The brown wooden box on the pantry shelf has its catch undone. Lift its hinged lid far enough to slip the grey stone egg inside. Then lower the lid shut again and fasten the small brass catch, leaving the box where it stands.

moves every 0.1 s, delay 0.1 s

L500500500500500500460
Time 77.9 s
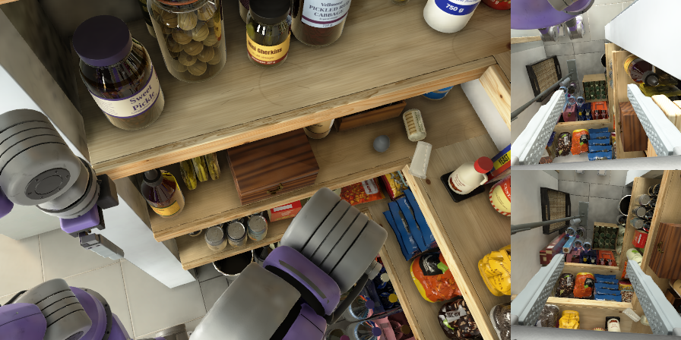C568 R516651270500600500470500595080e462642210 L446652290500600500470500595080e377635235

L502504501501503501460
L504509504503507504460
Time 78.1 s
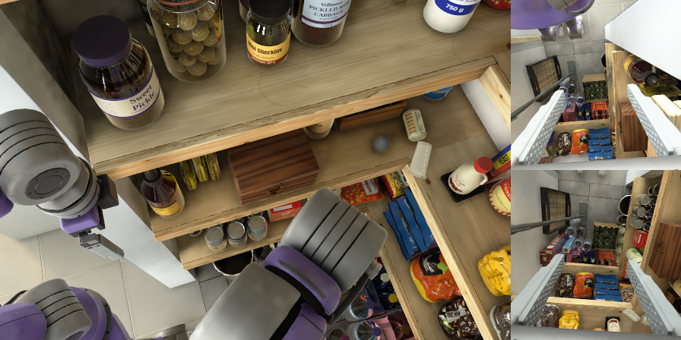C568 R516651270500600500470500595080e462642210 L446652290500600500470500595080e377635235

L507515506506511506460
L510520508507514508464
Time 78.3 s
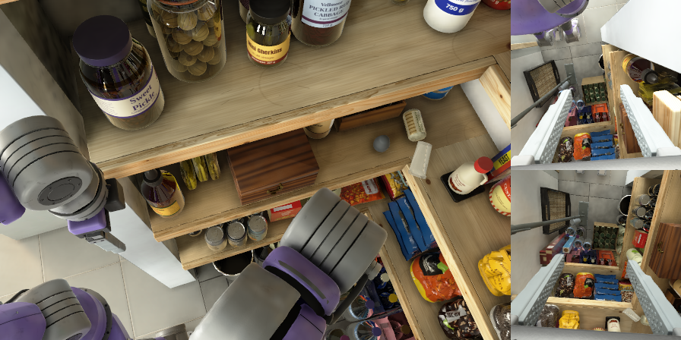C568 R516651270500600500470500595080e462642210 L447654291497600502475497597062e376634237

L512524509508517509500
L514528511510520511500
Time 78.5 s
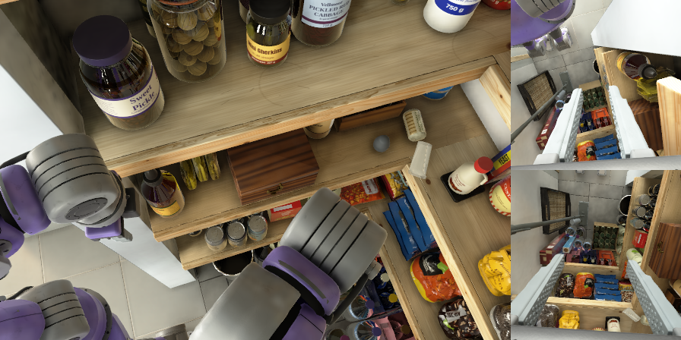C568 R516651270500600500470500595080e462642210 L450660293490599510489489599027e373634242

L516531513512523512500
L517533514512524513500
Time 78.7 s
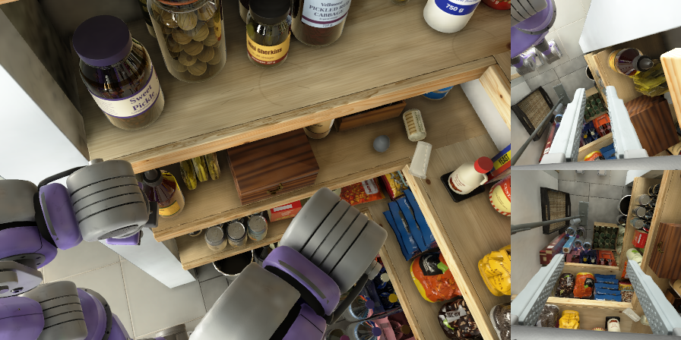C568 R516651270500600500470500595080e462642210 L453667295484597520506481598026e372634247

L518533514512525514500
L519533514512525513500
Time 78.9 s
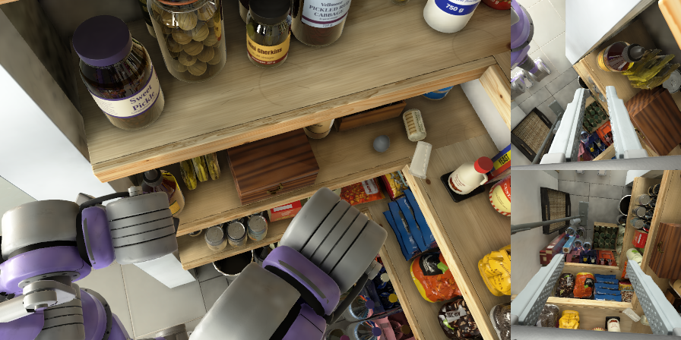C568 R516651270500600500470500595080e462642210 L456672298480593529522475594026e371633252

L521533514513524513500
L522533514513524514500
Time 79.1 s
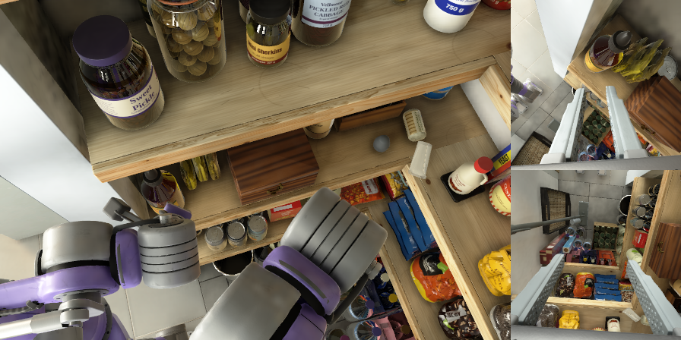C568 R516651270500600500470500595080e462642210 L461681302478586545547469583026e372632256

L528533515513523516500
L535533516515520518500
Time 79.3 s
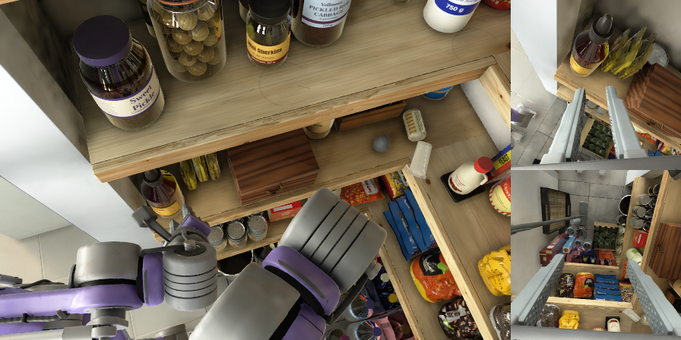C568 R516651270500600500470500595080e462642210 L466689305477578558564467569026e376631260

L541532516516516519500
L545530515516513519500
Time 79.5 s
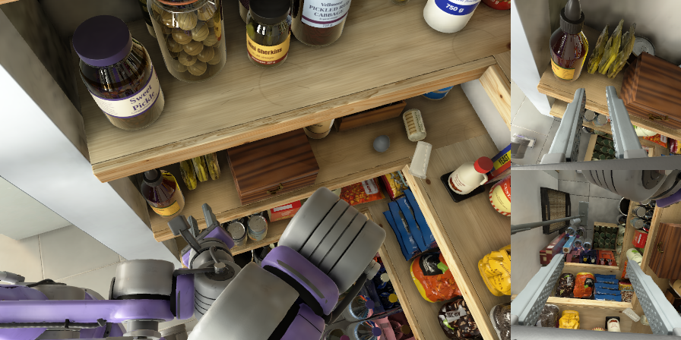C568 R516651270500600500470500595080e462642210 L473694308477570567575469558026e385629262

L547528514515510519500
L549525514515507518500
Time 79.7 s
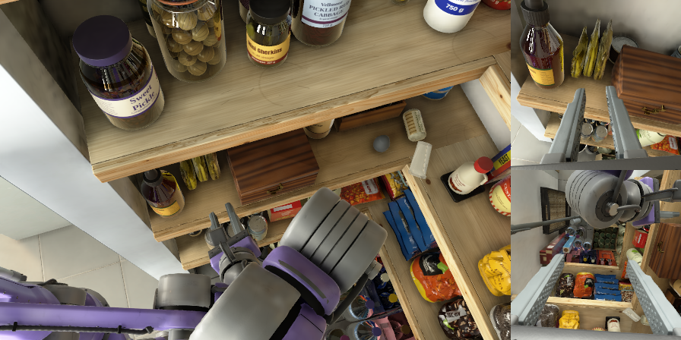C568 R516651270500600500470500595080e462642210 L482701311474557578585474547026e402627263

L549523513516505517500
L547522512515505517500
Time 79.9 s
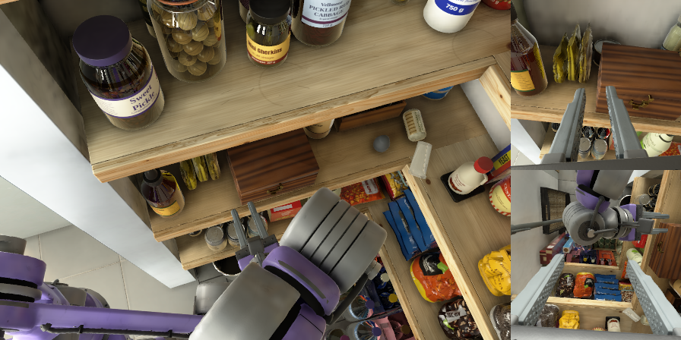C568 R516651270500600500470500595080e462642210 L493706314472544585590482539026e422630263

L542519511513504515500
L535516509511503512500
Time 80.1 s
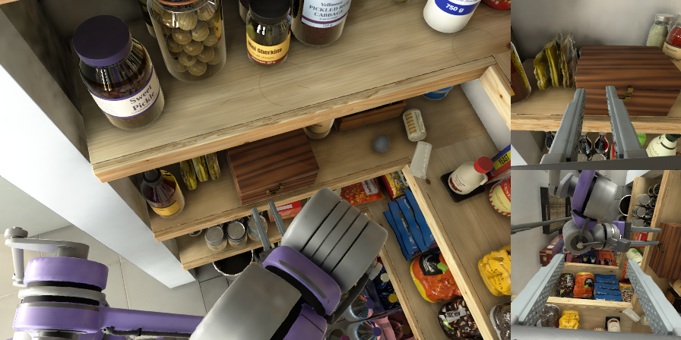C568 R517651270500600500470500595080e462642210 L506712317470526592594492533026e439636263

L527512506508502509500
L519508504506502506500
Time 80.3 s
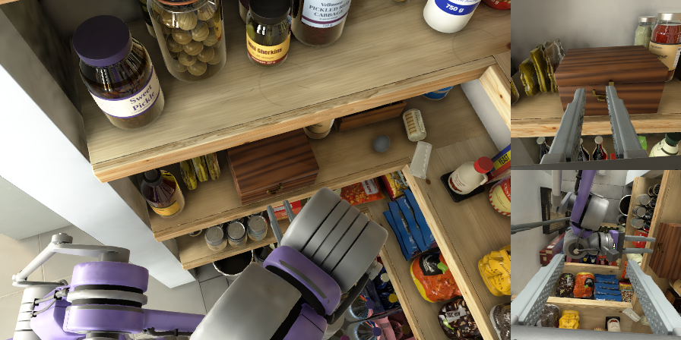C568 R517651270500600500470500595080e462642210 L511715319469518593595496532026e451643263

L511505503504502503500
L505502501501501501500
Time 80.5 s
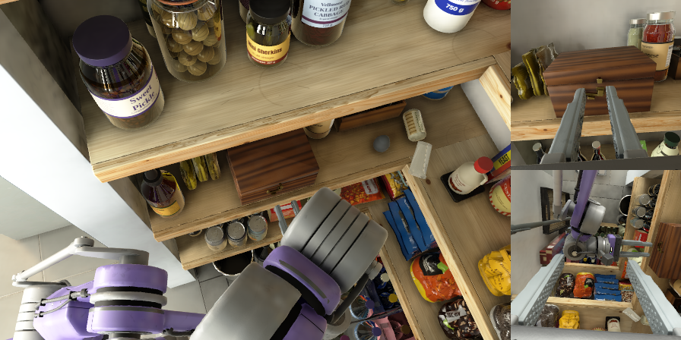C568 R516651270500600500470500595080e462642210 L516717320470511595595499530026e457648263

hold
hold
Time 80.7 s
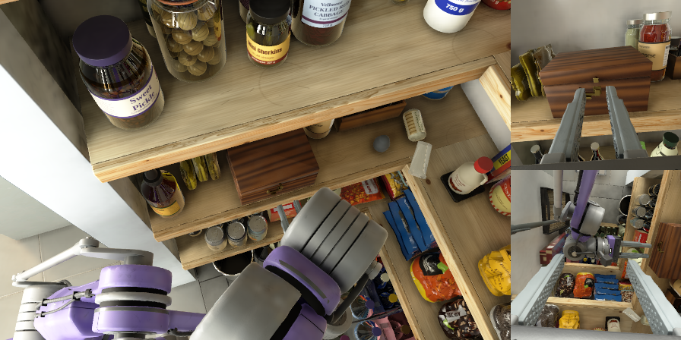C568 R516651270500600500470500595080e462642210 L517717320470510595595500530026e458649263

L497498508
L495497516
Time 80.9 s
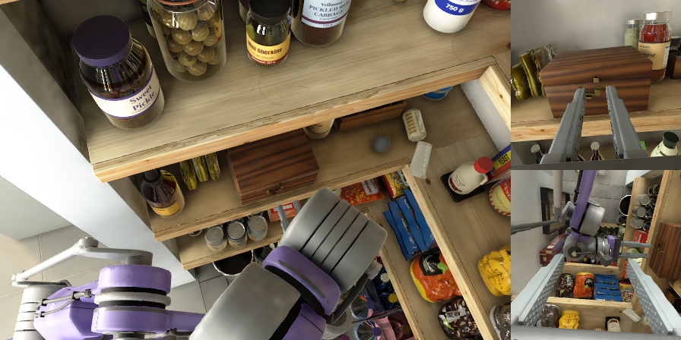C568 R516651270500600500470500595080e462642210 L517717320470511595595500530026e458649263

L494498521
L494499522
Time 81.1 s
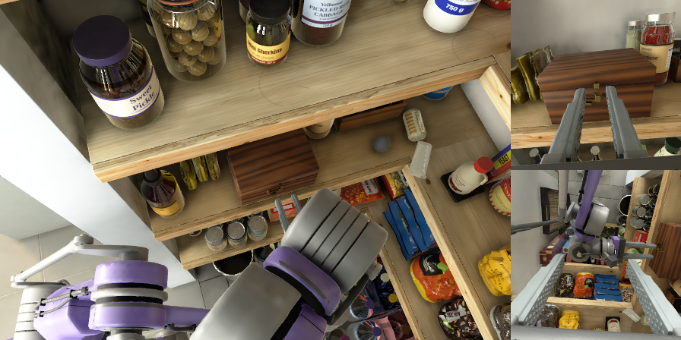C568 R516651270500600500470500595080e462642210 L516717324470511595595500530026e457648264

L495500517
L497500511
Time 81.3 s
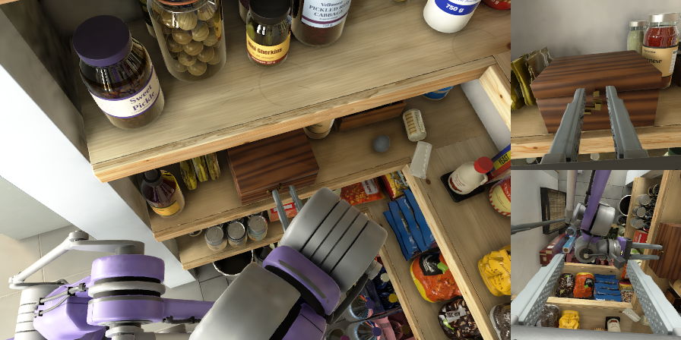C568 R516651270500600500470500595080e462642210 L515717329470511595595500530026e456647266

L498500505
hold
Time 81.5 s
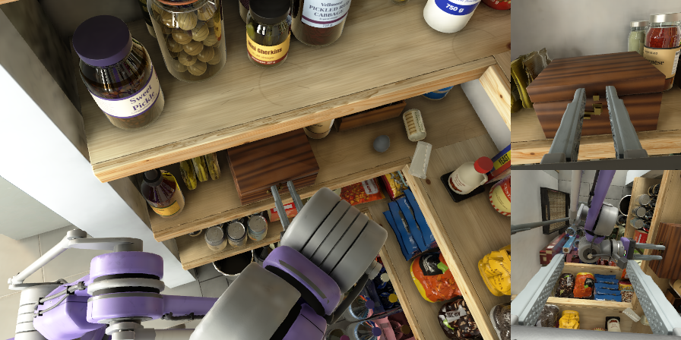C568 R516651270500600500470500595080e462642210 L514717331470511595595500530026e456647267

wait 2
L500500500500500500474
hold
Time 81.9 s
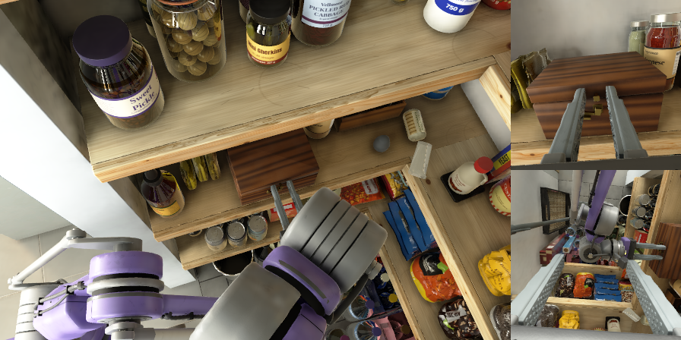C568 R516651270500600500470500595080e462642210 L514717331470511595595500530026e456647267

hold
hold
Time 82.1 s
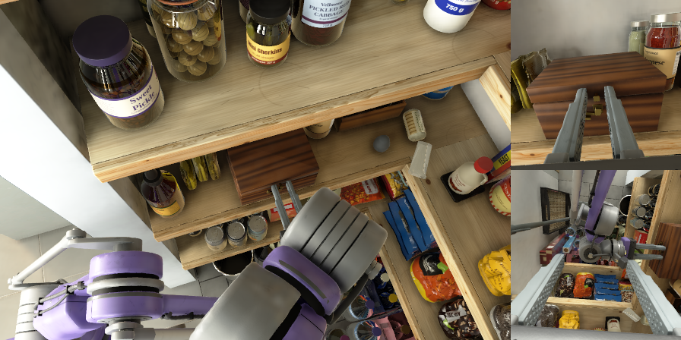C568 R516651270500600500470500595080e462642210 L514717331470511595595500530015e456647267

hold
hold
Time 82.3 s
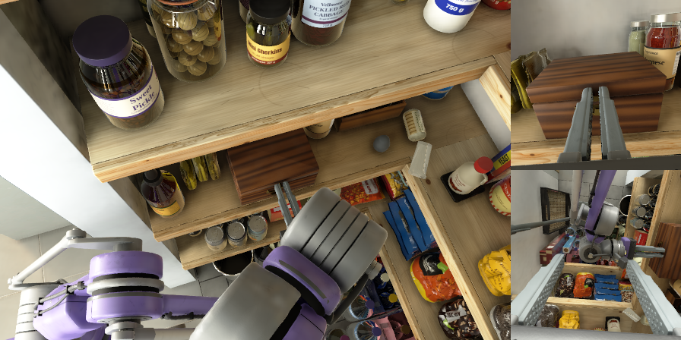C568 R516651270500600500470500595080e462642210 L514717331470511595595500530008e456647267

L500498500
L500495500
L500489501
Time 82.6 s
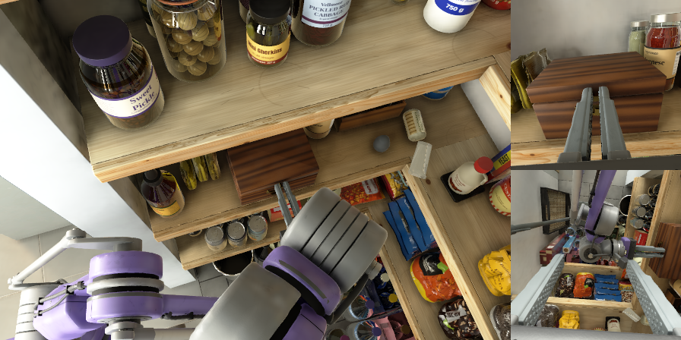C568 R516651270500600500470500595080e462642210 L514716331470511595595500530008e455647267

L499482502
L498475505
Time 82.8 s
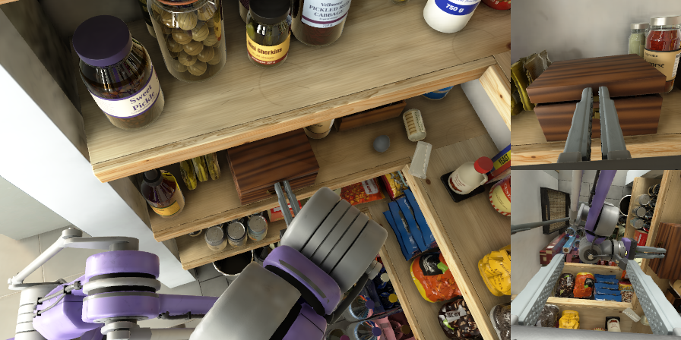C568 R516651270500600500470500595080e462642210 L514714331470511595595500530008e454646267

L497468509
L495465515
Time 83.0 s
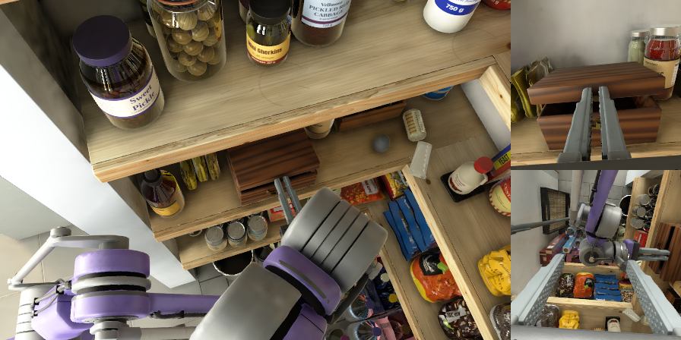C568 R516651270500600500470500595080e462642210 L513709332470511595595500530008e451643267

L493464520
L492466525
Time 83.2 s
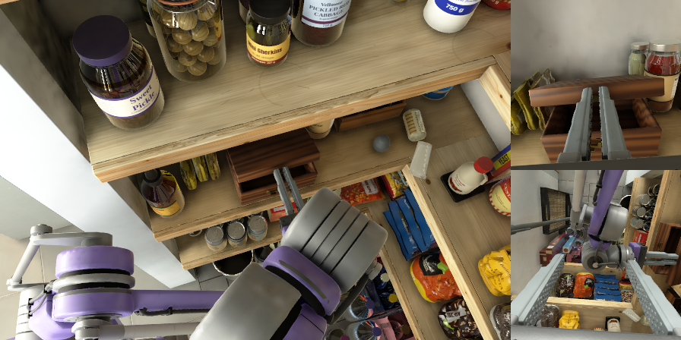C568 R516651270500600500470500595080e462642210 L513701335470511595595500530008e446640267

L491469529
L489474532
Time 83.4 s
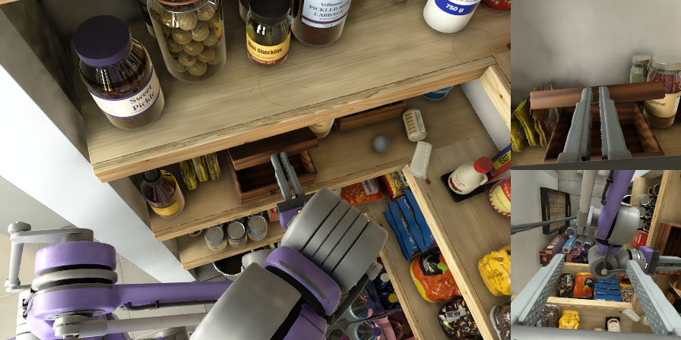C568 R516651270500600500470500595080e462642210 L511694340470511595595500530008e441637268

L488478535
L488484537
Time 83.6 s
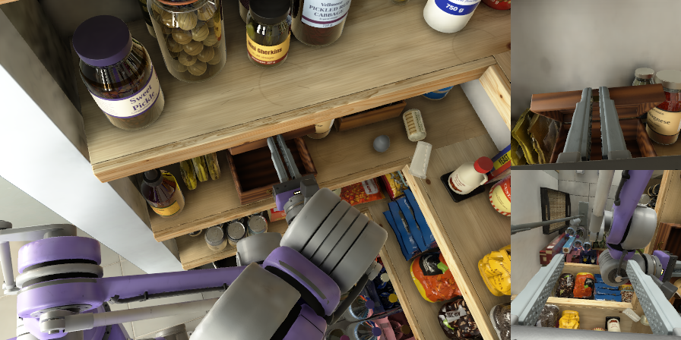C568 R516651270500600500470500595080e462642210 L509688347470511595595500530008e437635269

L488489536
L489495534
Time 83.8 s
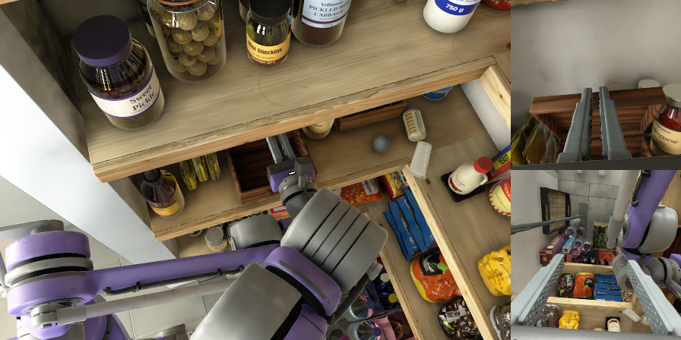C568 R516651270500600500470500595080e462642210 L506684356471511595595500530008e434634270

L490499531
L492502525
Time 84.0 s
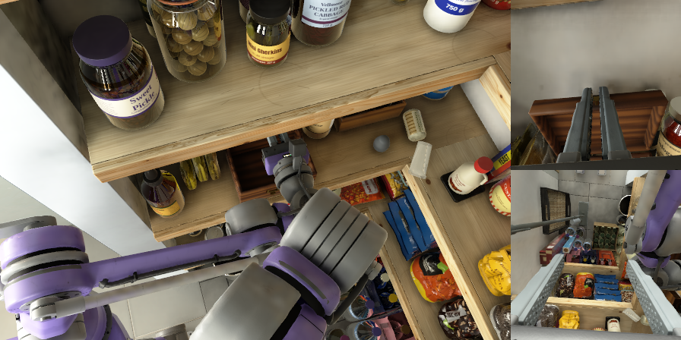C568 R516651270500600500470500595080e462642210 L504682363471511595595500530008e433634271

L494503519
L495503513
